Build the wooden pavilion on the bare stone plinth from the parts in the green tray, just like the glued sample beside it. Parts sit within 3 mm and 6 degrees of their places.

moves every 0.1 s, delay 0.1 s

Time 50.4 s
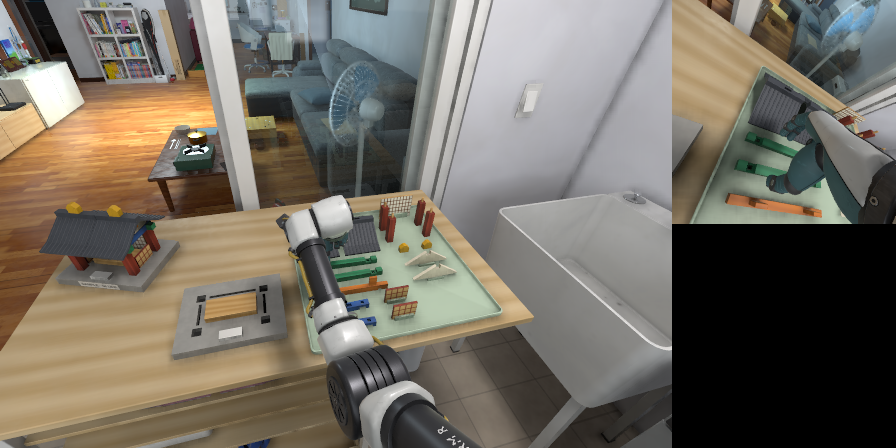C538 R491642394500600496499504600064t515507625i524586625m506587625r490541566l478539559e507611296

hold
hold
R505498497500499500500
R511497494500498500500t501504500i500497500m500498500
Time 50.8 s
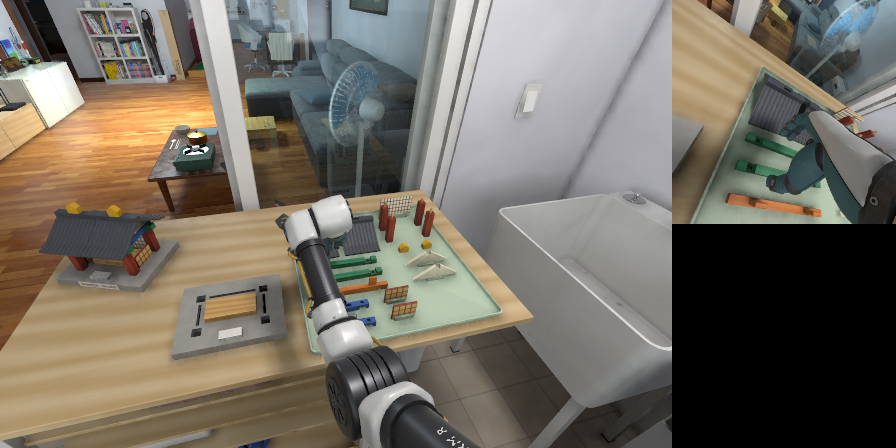C538 R491642394500600497499503600064t515507625i524586625m506587625r490541566l478539559e508612296

R517496490501498500500i500496500m500496500
R521495488501497500500i500498500m500498500
R523495487500496500500t500508500i500495500m500495500r500500498l501500498
R523495488500496500500t500504500i500495500m500495500r500499500l501500500
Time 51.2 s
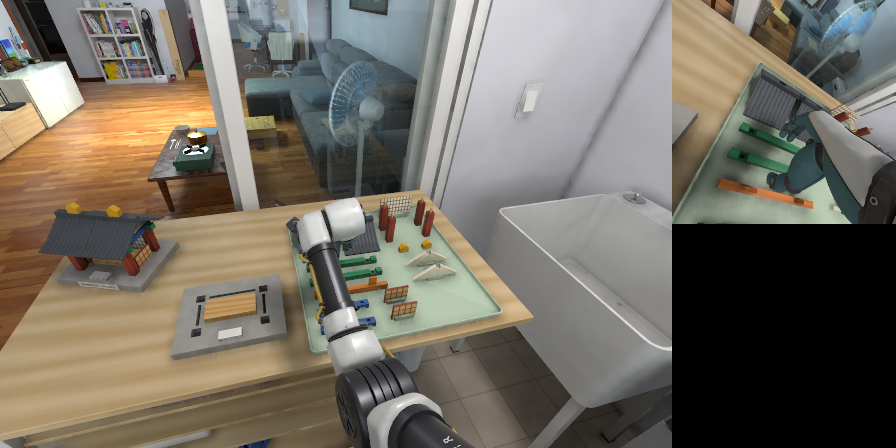C538 R499641391500600498495502600057t515511625i524583625m506584625r490541566l478539559e513617292

R522496488501497500500t500504500i500495500r500500501
R523495487501497500500t500503500i500495500m500495500l500500501
R523495487500496500500t500504500i500496500m500495500
R523495487500496500500i500495500m500495500
